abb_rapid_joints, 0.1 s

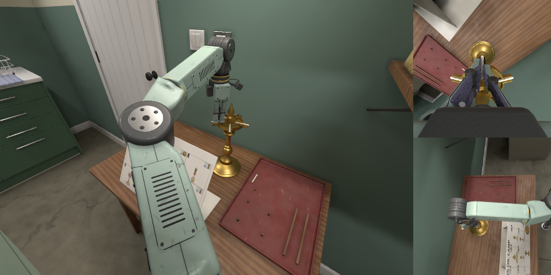R joints -62 112 85 61 72 104 47, 763 293 280, 0 0 -100, 76 65 0, 5. Torso joints 599. Base. Camera 232 43 614, 70 40 -59, 50 -87 0
MoveAbsJ [-61.7,112.2,85.4,61.2,72.0,104.1,46.7], vmax, fine, tool0;
g_MoveTo 5.3;
Set_torso [599.5];
Set_base [0.0,0.0,0.0];

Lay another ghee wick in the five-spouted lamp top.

MoveAbsJ [-61.7,112.1,85.5,61.2,72.1,104.0,46.7], vmax, fine, tool0;
g_MoveTo 20.3;
Set_base [0.0,0.1,0.0];
